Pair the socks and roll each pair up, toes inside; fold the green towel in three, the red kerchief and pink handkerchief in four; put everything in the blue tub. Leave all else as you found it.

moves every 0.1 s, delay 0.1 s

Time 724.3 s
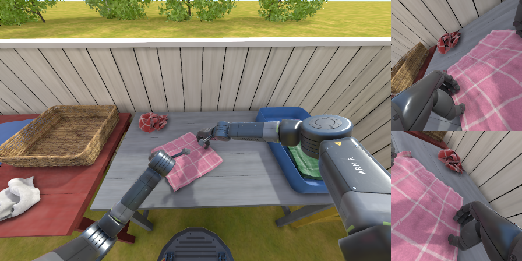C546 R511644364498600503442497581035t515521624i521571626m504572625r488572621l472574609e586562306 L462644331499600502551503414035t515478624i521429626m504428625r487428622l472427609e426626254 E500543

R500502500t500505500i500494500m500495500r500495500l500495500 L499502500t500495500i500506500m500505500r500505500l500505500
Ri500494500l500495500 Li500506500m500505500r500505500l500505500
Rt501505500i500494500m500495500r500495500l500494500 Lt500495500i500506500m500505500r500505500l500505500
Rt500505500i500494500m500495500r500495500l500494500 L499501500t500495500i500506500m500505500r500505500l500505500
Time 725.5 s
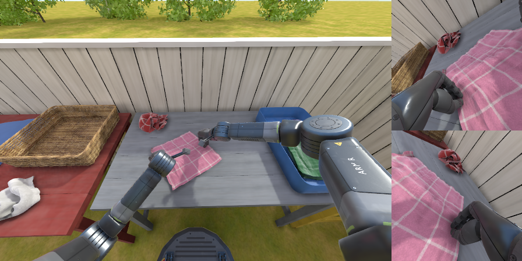C546 R511644364498600503442496581000t515536624i521548625m504553625r487554622l472553610e586562306 L462644331499600502551503414000t515465625i521452625m504448625r487448622l473446609e426626254 E500543

Rt500506500m500495500r500495500 Lt500493500m500504501
Rt500507500 Lt500493500m500503500
Rt501507500 Lt501492499
Rt501509499i500501501 L499502500i499500500m500502499
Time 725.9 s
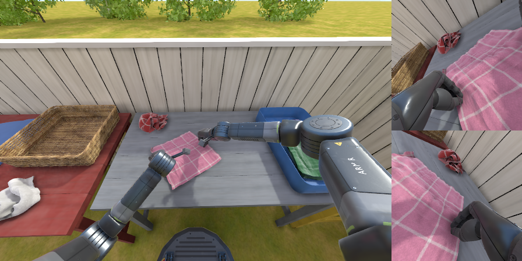C546 R511644364498600503442496581000t514539626i521549625m504548626r487548622l472549610e586562306 L462644331498600503551503414000t514462626i521451625m504452626r487453622l472451609e426626254 E500543

Rt502516494i499495498m501496498 Lt502482493i499507497m500505497
Rt503530487i498485494m501492496 Lt504470486i498514494m501508495
Rt505539480i497478490m501489494 Lt505464480i498520491m501510494
hold
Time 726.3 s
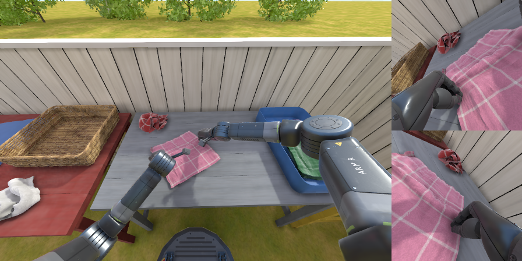C546 R511644364498600503442496581000t514544625i522551626m504547626r487547622l472549610e586562306 L462644331498600502551503414000t514456624i522449626m504455625r487453622l472451609e426626254 E500543

hold
R500499499 L500498499i498521490
R500496499 L500496499
R500494499 L500494500t504469482
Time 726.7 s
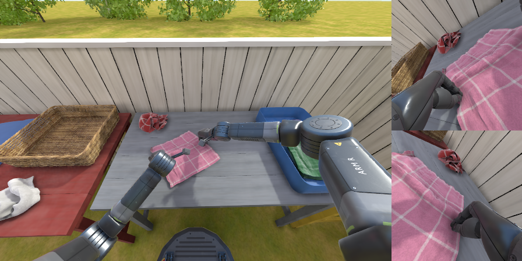C546 R511644364498600503442496581000t515546624i522551626m506546625r487547622l472549610e586562305 L462644331498600502551503414000t515454624i521448626m506454625r487453622l472451609e426626253 E500543

R499493499 L500493500
R500495499 L500495499
R500497499
Rt500497500i499499500m498504500r500504500l500504500 Lt500498499i499505498m498499500r500498500l500499500
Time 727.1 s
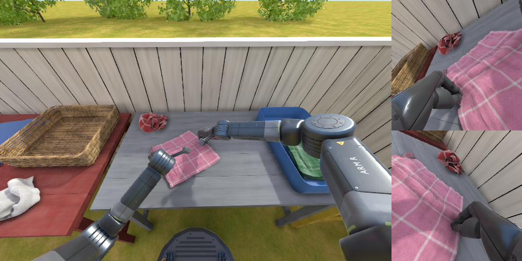C546 R511642364498600503442496581000t515546624i522551626m506546625r487547622l472549610e587561305 L462642331498600502551503414000t516454624i521448626m506454625r487453622l472451609e426626254 E500543

Lm498497500r500496500l500496500
Lt500497499
Rt500503498i499496498m499501500 Lt500494498i500506498m499497500
Rt500507497i499494498m499500500 Lt500496498i500505498
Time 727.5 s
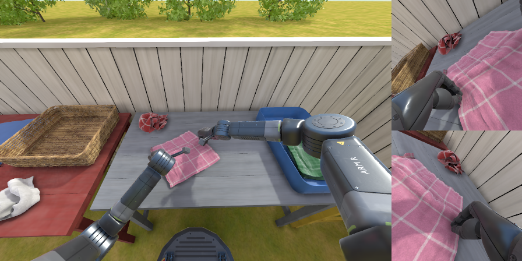C546 R511642364498600503442496581000t515544624i522553626m505549625r487551622l472552610e587561305 L462642331498600502551503414000t515455624i521447626m505453624r487450622l473449609e426626254 E500543

Rt500504498i500497499m499502500r500502500l500502500 Lt500499499i500503499m499495501r500498500l500497500
R499498500t500492500i501510501m499509501r500509500l499508500 L499498500t499511500i500492500m499491501r500489501l499492501
R499498501499500499500t500478501i501517501m499520502r500520501l499519500 L499498501499500499500t499523501i501484501m498479503r500484500l499481501
R498498502498500499500t501478501i501520501m499522501r500517500l500520500 L498498502t500524501i500483500m499479502r501482500l500483500
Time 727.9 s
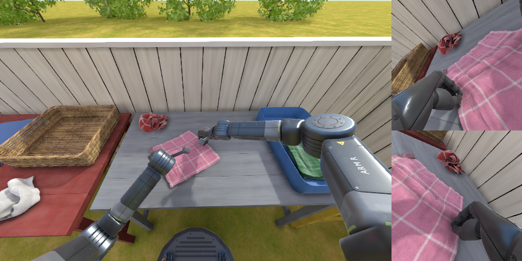C546 R511642364498600503442496581000t514544623i522553626m503551625r487553622l472555610e587561305 L462642331498600502551503414000t515457623i522446626m504449625r487446622l472445609e426626254 E500543

R498498502498500499500t500481500i499516499m501515499r501510499 L498498502499500499500t500518500i500484499m500486500
R498498502499500499500i499508498m501509499r500508499l501508499 L498498502499500499500i499491499m501491499r500491499l501492499
R498498502499501498500 L499498502498500499500
R498498502498501498500t500499500i499500499m501502500 L499498503498500499500
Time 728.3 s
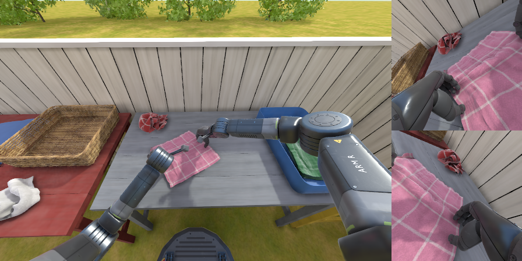C546 R510641365499600501442499581036t515521624i522573627m503572625r488570621l472574610e585560306 L461642332500600501551501414036t514480624i522428626m503429626r488429622l472428609e426625255 E500543

R498498502r500501500 L498498503498500499500r500499500
R498498503499500499500 L497499502t501499501i500501500m501500500l500499500
R498498502498500499500 L498498502499500499500
R498498502498500499500 L498498502499500499500
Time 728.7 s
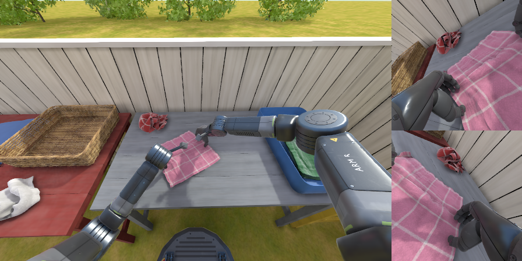C546 R510641366501600498443502582041t515519624i521574625m504575625r488575621l472577609e582559307 L461641333501600498551498414042t514482624i521425626m504425626r487425621l472424609e427625257 E500543

R498498502 L499498502499500499500
R498498502499500499500 L499498501499500499500
hold
L499499500
